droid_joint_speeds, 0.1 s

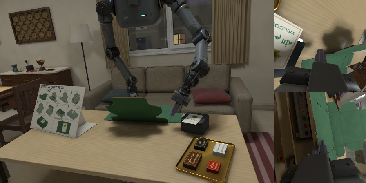R joints -14 8 -64 51 39 21 -53, 212 -8 15, 78 44 -45, 49 1 87, 7. L joints 12 35 -27 65 -53 -14 72, 440 278 90, 21 -46 -86, 0 -88 47, 0. Torso joints 693. Base. Camera 1462 448 545, -90 -32 -29, -31 95 -10

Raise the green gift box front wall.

[0.04, 0.78, -0.15, 1.56, -0.74, -1.70, 0.05, 1.00, 0.16, -0.23, -0.10, -0.41, 0.13, 0.14, -0.23, 1.00, 0.000, 0.000, 0.000, 0.00]
